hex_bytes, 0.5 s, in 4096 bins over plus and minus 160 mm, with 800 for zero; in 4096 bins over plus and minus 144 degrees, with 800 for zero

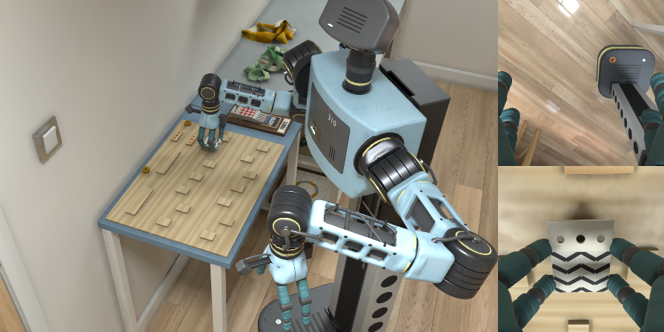R -106 1243 1498, 0 100 0, 36 0 93, 45, tips 19 -31 131, 19 31 131, -19 31 131, -19 -31 131. L 77 892 632, 0 100 0, -35 0 94, 112, tips 19 66 131, 19 -66 131, -19 -66 131, -19 66 131. Base. Camera 1288, 1 67 74, 100 -2 0

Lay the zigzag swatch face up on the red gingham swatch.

730DED7258017FF801BA9800800800800800800800800800800800800800800800800800800000800800800800800800800800800800800800800800800
